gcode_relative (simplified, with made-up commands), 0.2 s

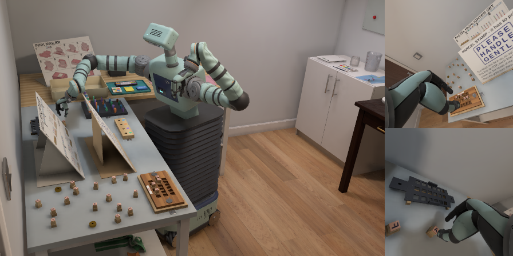R 601 -300 67, 1 -2 -100, 45 -89 2, 12, tips 13 22 105, 13 57 105, 5 36 62. L 400 401 362, 1 0 -100, -100 0 -1, 10, tips 13 -23 105, 13 -56 106, 6 -36 62. Base. Camera 1427 1554 970, -63 -64 -44, -73 68 5

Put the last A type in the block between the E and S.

T1 G91 G1 X0.1 Y-0.1 Z-22.2 A0.7 B0.2 C-1.1 S12.1
T2 G91 G1 X0.0 Y0.0 Z0.0 A0.0 B0.0 C0.0 S10.6
